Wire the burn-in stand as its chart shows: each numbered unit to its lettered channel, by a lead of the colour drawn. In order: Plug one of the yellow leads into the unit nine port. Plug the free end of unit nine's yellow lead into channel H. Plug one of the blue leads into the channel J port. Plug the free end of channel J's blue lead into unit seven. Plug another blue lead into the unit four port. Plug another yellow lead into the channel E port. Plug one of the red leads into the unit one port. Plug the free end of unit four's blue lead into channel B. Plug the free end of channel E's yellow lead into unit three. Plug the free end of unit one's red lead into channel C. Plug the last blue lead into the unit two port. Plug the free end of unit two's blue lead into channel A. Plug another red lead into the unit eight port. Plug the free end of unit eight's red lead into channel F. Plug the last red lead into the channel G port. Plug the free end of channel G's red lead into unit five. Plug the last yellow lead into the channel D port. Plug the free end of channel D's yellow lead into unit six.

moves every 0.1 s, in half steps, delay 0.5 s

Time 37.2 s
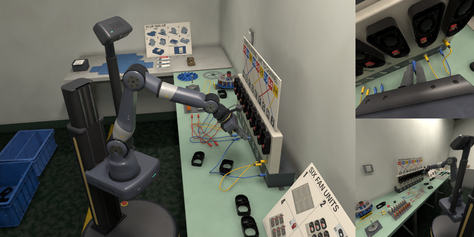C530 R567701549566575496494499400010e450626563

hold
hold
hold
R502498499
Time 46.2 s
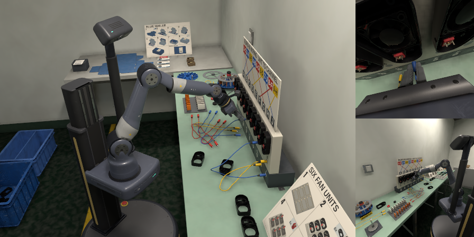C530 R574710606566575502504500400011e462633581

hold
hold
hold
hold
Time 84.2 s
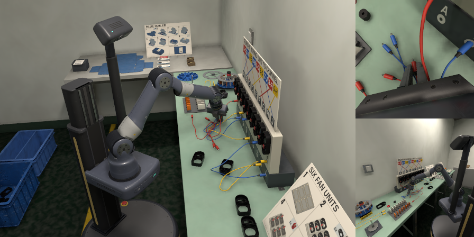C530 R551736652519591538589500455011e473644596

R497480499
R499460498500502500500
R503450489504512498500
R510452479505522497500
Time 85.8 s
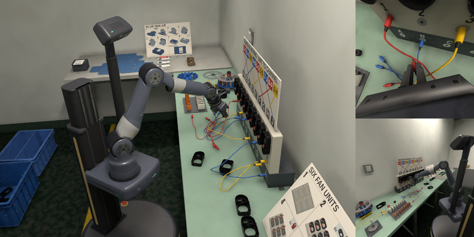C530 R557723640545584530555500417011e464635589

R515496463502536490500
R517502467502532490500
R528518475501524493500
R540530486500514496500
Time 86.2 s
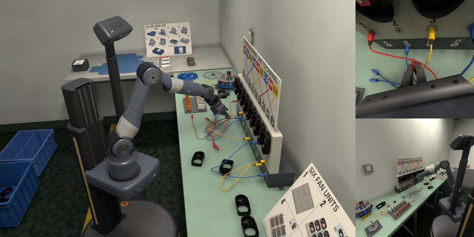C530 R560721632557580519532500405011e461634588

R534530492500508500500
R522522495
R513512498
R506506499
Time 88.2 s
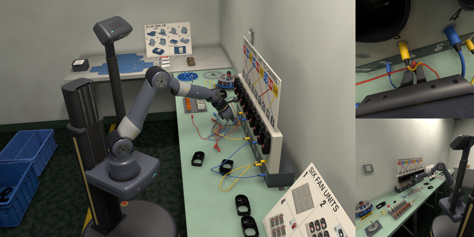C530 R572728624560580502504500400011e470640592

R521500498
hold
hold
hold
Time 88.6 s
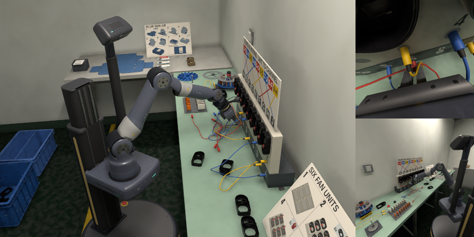C530 R574728624559581502504499400011e472642592

R505500497
R504500498502498499512
R501500497
hold
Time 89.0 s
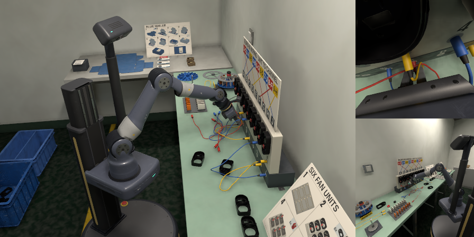C530 R576728624559581502504499400011e473643592

hold
R498496496
R488484495
R473466496
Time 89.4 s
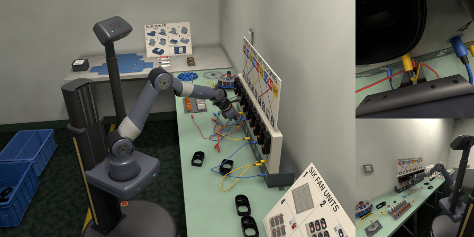C530 R576728624559581502504500400015e473643592

R455442500502496499500
R444428509502492499500
R436418519499482498500
R433418532499472498500
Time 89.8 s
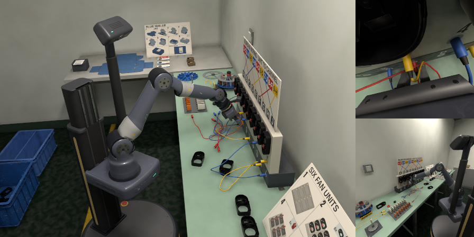C530 R576728624559581502504500400022e473643592

R437430543502460499500
R441444555502450499500
R452468560501446497500
R463484564501442497500
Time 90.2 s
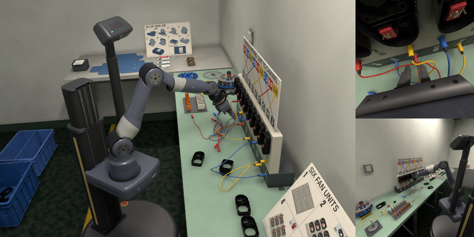C530 R566715625559580506509500400023e464635589

R468494566502440499500
R468498566504442498500
R467500564504442498500
R467502562504442498500
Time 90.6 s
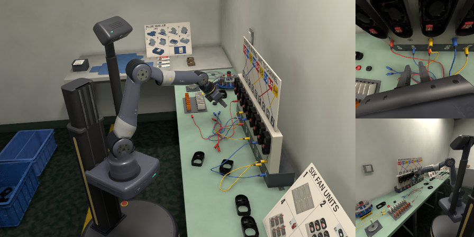C530 R553701636556579524540500408023e451628584

R471508562504442498500
R477522561504442500500
R489548557504444500500
R501570551504450500500
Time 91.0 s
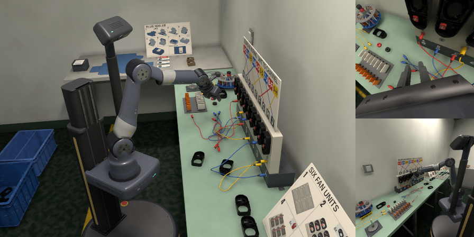C530 R545700650542578547575500434023e450628584

R514578540504460500500
R520574526502472499500
R515554512502484499500
R510534506
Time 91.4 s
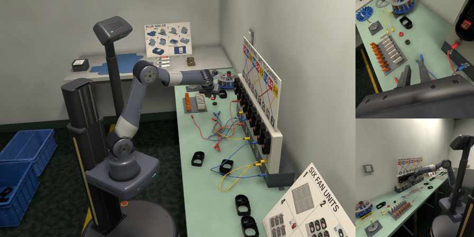C530 R540704664518576562596500472023e458632589

R505516502500498500500
R503506501
hold
hold
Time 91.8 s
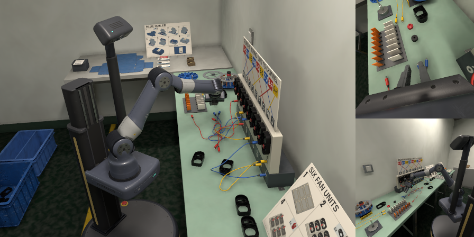C530 R543720672501575566600500499023e472644596

hold
R497506499500494500500
R495516498500486500500
R496524497500480500500
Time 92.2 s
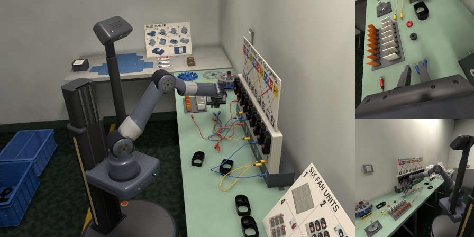C530 R545724673500575566600500501023e476647598

R497530499502476499500
R497536499500478500500
R496538497500482500500
R496532497
R497522499
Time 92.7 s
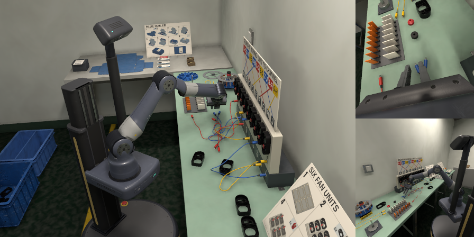C530 R544726673496575566600500506023e478649598

R498510501
hold
R497502499500500500478
hold
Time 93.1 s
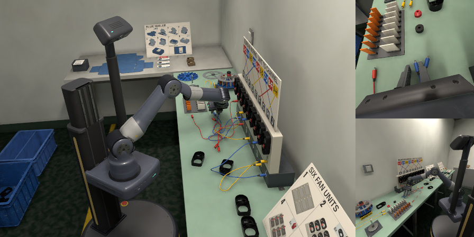C530 R544733673486575564598500522023e483656600

hold
hold
hold
hold
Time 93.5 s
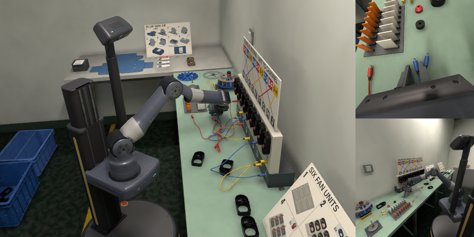C530 R544736673485575564597499523022e484657600

hold
hold
R497482499
R498462501498504501500
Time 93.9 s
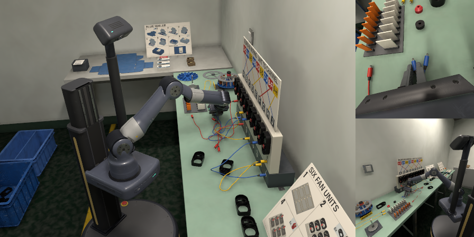C530 R544736672485575565597499523011e484657600

R503448501500520500500
R505446502500536500500
R506456499500546500500
R510466497500554500500
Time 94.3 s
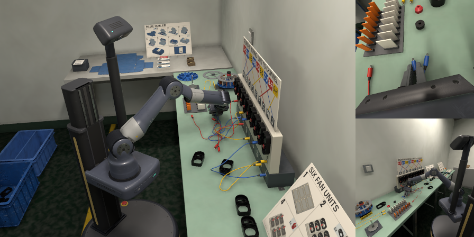C530 R544736672485575565597499523011e484657600

R514468488499556498500
R516464478499556498500
R519458463502554499500
R524452450500554500500
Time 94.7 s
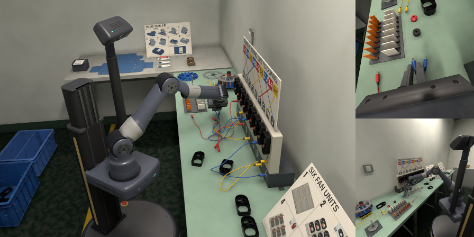C530 R545727673494575566600500509011e479651599

R529446438500556500500
R532446434499556498500
R529456438499556498500
R527466443500558500500
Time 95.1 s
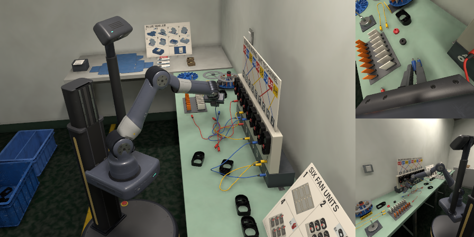C530 R548720670522575562594500467011e469641596

R523480452498556501500
R522488460498556501500
R520498465500558500500
R520504469500554500500
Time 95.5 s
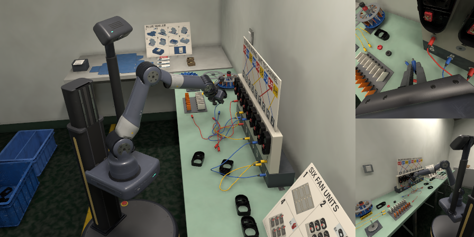C530 R554709658545575548573500432011e460634591

R530516476499544498500
R541526484499530498500
R537524493500514500500
R525516496
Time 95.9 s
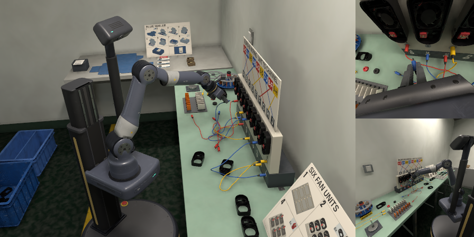C530 R559704647561575525538500407011e456632591

R513508498
R506504499
hold
hold
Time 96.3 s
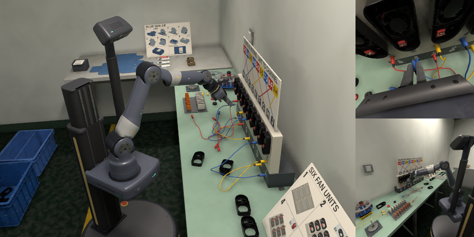C530 R566707642566575504506500400011e461636596

hold
R502498499502502499500
R506498499
R511498499
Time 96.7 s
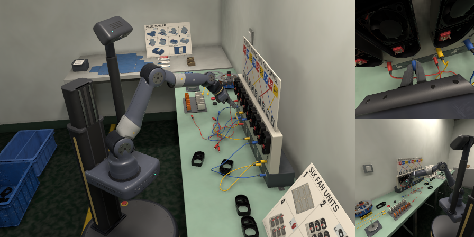C530 R570710642566575503504500400011e465639597

R512498501
R513500500
R516500501
R518500500
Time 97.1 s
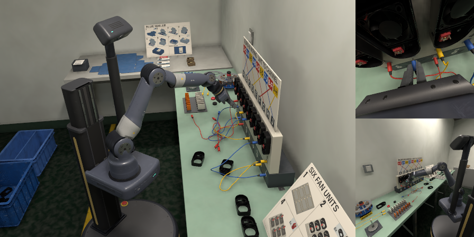C530 R571710642566575503504500400011e465639597

R522500500
hold
hold
R508498498
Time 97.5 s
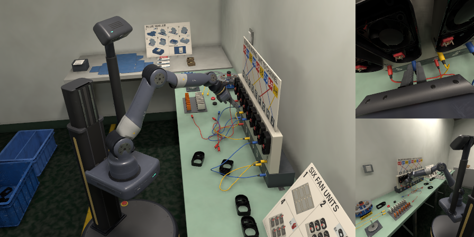C530 R573710642566575502503500400011e467640598

R504498498500500496512
hold
hold
R497498499
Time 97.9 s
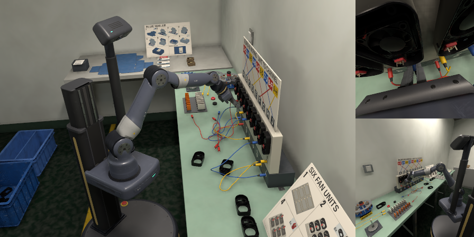C530 R575710642565576502503500400011e468642598

R493496499
R484484499
R470472499500498500500
R453464508500488500500
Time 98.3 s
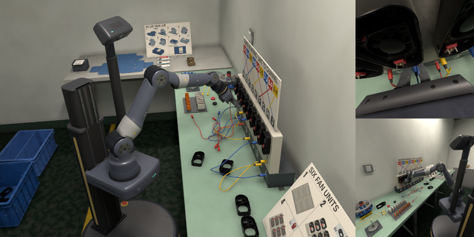C530 R576710642566575502503500400023e468642598

R444468517500476500500
R456484532500462500500
R473504543501448502500
R481510550501442502500
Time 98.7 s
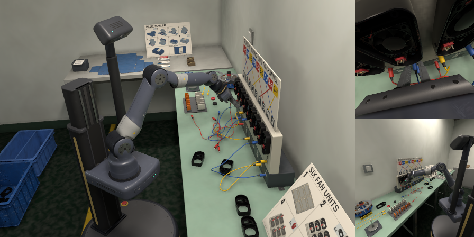C530 R573708642567575502504500400023e467640598

R482504548500444500500
R479500547500444500500
R479500547500442500500
R476502546500442500500
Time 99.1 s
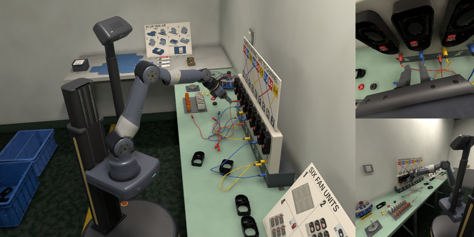C530 R563703648564575517526500403023e459634594

R475508544501444502500
R475526544501442502500
R477546543502444499500
R479562533502454499500
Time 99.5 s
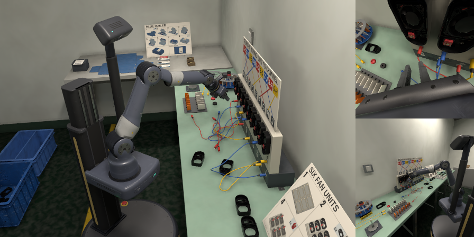C530 R559704659551575542564500423023e460635593

R484570522500468500500
R491558513500480500500
R494534505500490500500
R496516500500496500500
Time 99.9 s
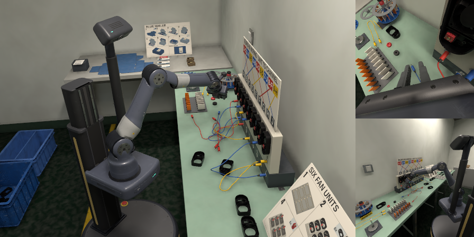C530 R554709669528575560591500458023e467639594

R497508499500498500500
hold
hold
hold
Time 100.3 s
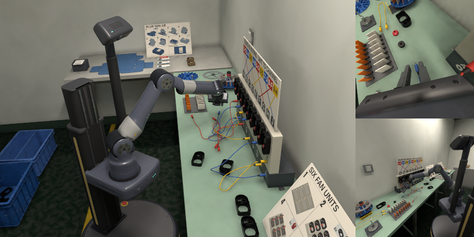C530 R552722674514575564598500478023e474646598

R499516503
R498534505
R498548505500502500500
R498548505
R499540503
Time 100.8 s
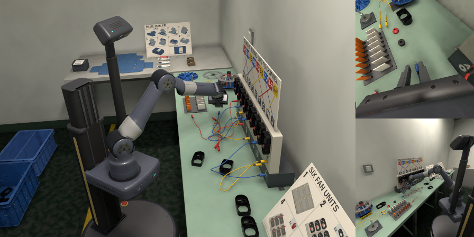C530 R552724674513575565598500480023e476647599

R497524499
R499510498
hold
hold
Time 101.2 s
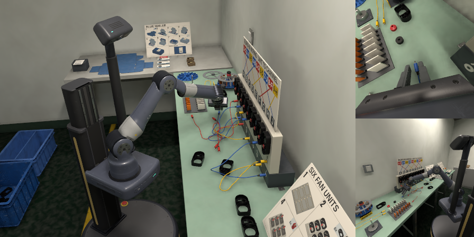C530 R552730675514575564598500479023e477650600

R499502498500500500478
hold
hold
hold
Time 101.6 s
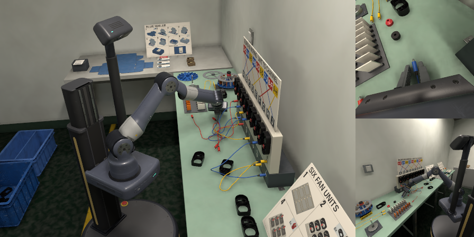C530 R552736676514575565598500479022e479652602

hold
hold
R496482500
R497464499498504501500
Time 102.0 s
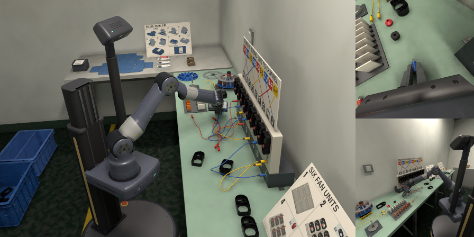C530 R552736676515575565598499479012e479652601

R505452502500520500500
R511456503500538500500
R512466501500550500500
R515478495501554497500
R518484482501556497500
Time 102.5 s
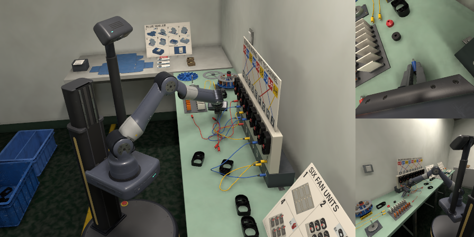C530 R552734676514575565598500478011e479652601

R519486470500556500500
R517484462500556500500
R518486457500558500500
R517486458500558500500
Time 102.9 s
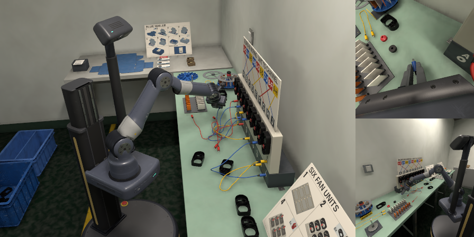C530 R554726676533575557587500450011e472646601

R514488461500558500500
R513490469500556500500
R516498474500554500500
R527512482499540498500
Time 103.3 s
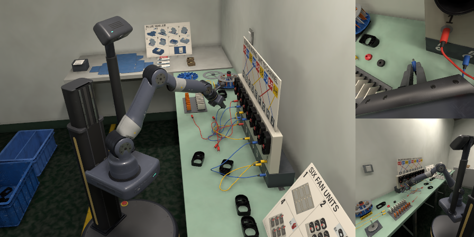C530 R558723669554575539559500419011e467642602

R537528490499524498500
R535530493500512500500
R523522497
R511510499
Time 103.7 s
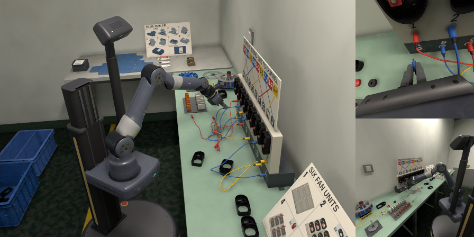C530 R562721662565575514520500402011e464642605

R504504500
hold
hold
hold
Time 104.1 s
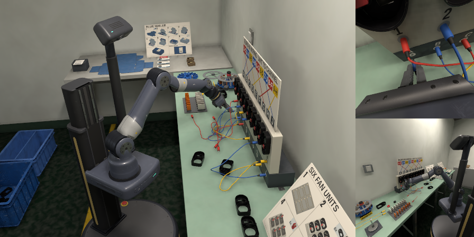C530 R568726660566575502504500400011e470649610

R502498499
R507498501
R511498499
R511498499
